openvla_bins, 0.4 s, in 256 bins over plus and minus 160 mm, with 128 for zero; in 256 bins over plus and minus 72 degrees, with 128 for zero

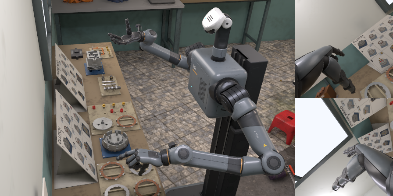R -152 -373 1756, -41 -40 -82, -73 68 4, 96, tips 17 -13 122, 29 106 123, 6 107 125, -18 107 121. L -69 276 1309, -68 63 37, 73 54 43, 71, tips 17 13 122, 29 -105 124, 6 -44 75, -13 -40 67. Base. Camera 1154, 4 -83 -55

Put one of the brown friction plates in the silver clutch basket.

92 145 146 46 133 73 255 128 128 128 128 128 128 128 128 128 128 128 128 128 128 128 128 128 128 187 128 128 128 128 128 128 128 128 128 128 128 128 128 128 128
